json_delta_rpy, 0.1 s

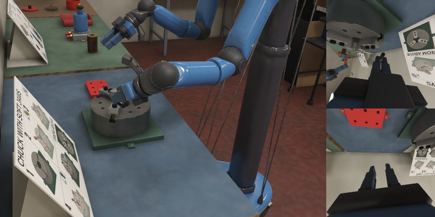R 597 -79 230, 78 22 -59, -34 94 -10, 29. L 624 309 183, 46 -65 -60, 83 55 4, 8. Base. Camera 791 1251 685, -28 -83 -49, -96 29 6

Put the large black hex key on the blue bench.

{"left": {"position": {"x": 1.2, "y": 20.3, "z": -20.9}, "rotation": {"roll": 0.8, "pitch": 1.8, "yaw": 4.3}, "grip": 0.00}}
